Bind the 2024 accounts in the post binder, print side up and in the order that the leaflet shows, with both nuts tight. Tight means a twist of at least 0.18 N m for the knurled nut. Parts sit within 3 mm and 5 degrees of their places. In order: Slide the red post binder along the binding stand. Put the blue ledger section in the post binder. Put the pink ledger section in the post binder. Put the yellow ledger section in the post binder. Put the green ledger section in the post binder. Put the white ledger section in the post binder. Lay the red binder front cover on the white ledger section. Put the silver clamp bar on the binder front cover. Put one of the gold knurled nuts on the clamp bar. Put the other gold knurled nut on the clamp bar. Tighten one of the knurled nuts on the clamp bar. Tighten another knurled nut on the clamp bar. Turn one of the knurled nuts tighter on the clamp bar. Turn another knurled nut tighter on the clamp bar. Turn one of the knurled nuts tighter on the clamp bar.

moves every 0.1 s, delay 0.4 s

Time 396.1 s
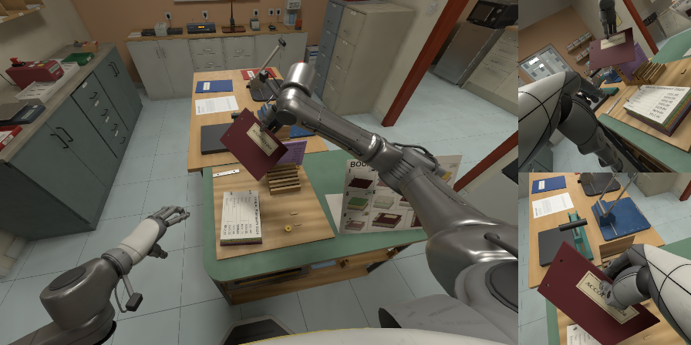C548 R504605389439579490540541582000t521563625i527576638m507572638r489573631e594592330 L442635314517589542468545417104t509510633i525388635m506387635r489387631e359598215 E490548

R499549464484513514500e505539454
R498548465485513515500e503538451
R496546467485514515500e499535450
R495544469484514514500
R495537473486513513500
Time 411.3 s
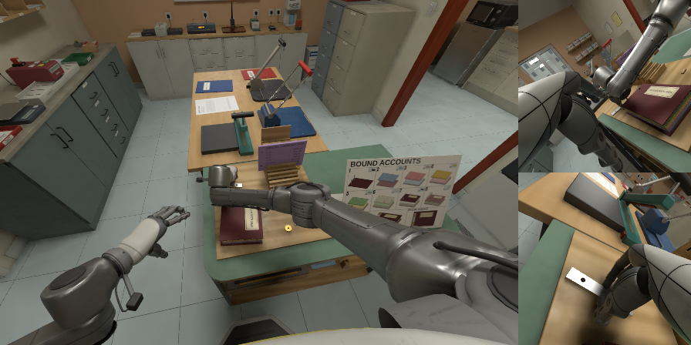C548 R467683397501600504513496599006t517533622i519564622m507547575r489544566e537610323 L442635314517589542468545417104t509510633i525388635m506387635r489387631e359598215 E490548

R501488499t502521492m500501497
R501483499t502522492r500501499
R501476499t502522492m500501499r500501499
R503469498500498500500t502522492m500501499
R506463497500496500500t502521492e519488513
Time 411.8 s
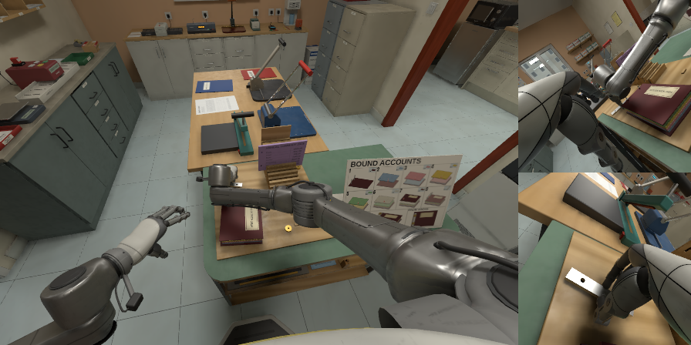C548 R468681397501600504514496599006t517533622i519563622m507547570r489545562e538610323 L442635314517589542468545417104t509510633i525388635m506387635r489387631e359598215 E490548

R511464491500494500500t502521492
R517470481499493500500t502521491
R522480471499493500500t502521491
R524488466499493500500t502521491
R524498465499493500500t502521492e536507494
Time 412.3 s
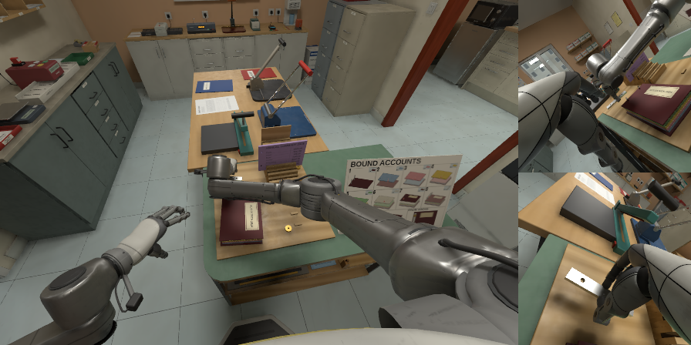C548 R469668396501600505511495599006t517534622i519564623m507548568r489546560e545607327 L442635314517589542468545417104t509510633i525388635m506387635r489387631e359598215 E490548

R525505468499494499500t502521492e534507492
R520507476499496499500t502521491e525506493
R511504488t502521491
Rt502521491
Rt502521491
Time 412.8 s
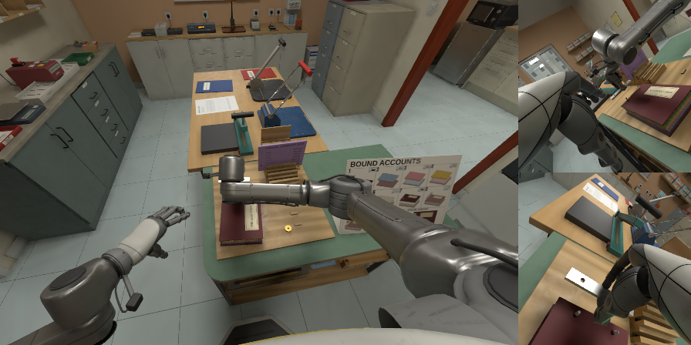C548 R478659382500600505498495600006t517534622i519564623m507549568r489546560e564609327 L442635314517589542468545417104t509510633i525388635m506387635r489387631e359598215 E490548

Rt502521491
Rt502521491
R502500499499500501500t502521491
R502505500496501502500t502521491
R502510501493502502500t502521491
